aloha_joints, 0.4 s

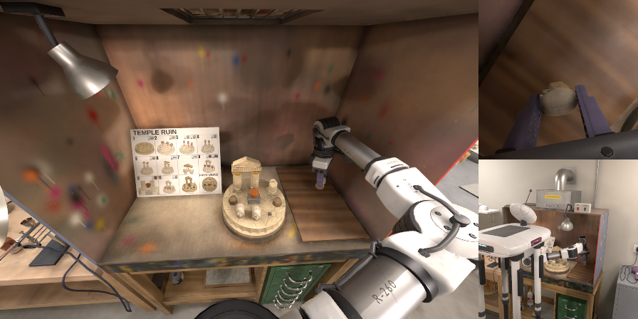R joints 73 102 -90 80 -87 100 -44, 709 -352 984, -13 -17 -98, -77 64 -1, 40. Torso joints 627. Base. Head -2 36. Camera 257 -4 1433, 80 -3 -59, -4 -100 0
[1.275, 1.786, -1.577, 1.402, -1.512, 1.751, -0.761, 0.36, 0.627, 0.000, 0.000, 0.000, -0.039, 0.637]

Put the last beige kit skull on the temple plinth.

[1.305, 1.825, -1.559, 1.516, -1.348, 1.807, -0.126, 0.27, 0.626, 0.000, 0.000, 0.000, -0.039, 0.636]
